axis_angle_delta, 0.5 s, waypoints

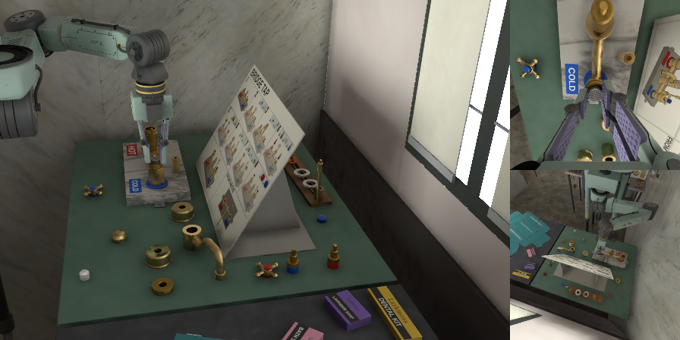R 507 106 863, 0 0 -100, 100 4 0, 20. Base. Camera 427 -1116 1456, 22 86 -46, 97 -24 2

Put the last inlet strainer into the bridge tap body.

position: 0.0 0.0 -0.2; rotation: 0.89 -0.42 -0.17 0.1; gripper: 3.1
base: 0.0 0.0 0.0
